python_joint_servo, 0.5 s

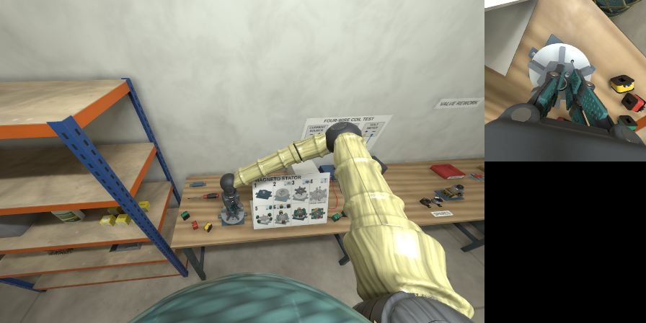R joints 91 31 57 110 79 60 -110, 627 -62 87, 0 0 -100, -21 98 0, 15. Torso joints 848. Base. Camera 133 -18 883, 73 -15 -66, -21 -98 0
arm.servo_j([1.593, 0.541, 1.003, 1.922, 1.378, 1.049, -1.928])
arm.gripper.move(0.015)
torso.move(0.848)
base.move(0.000, 0.000, 0.000)

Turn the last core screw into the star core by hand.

arm.servo_j([1.614, 0.519, 0.972, 1.922, 1.387, 1.021, -2.379])
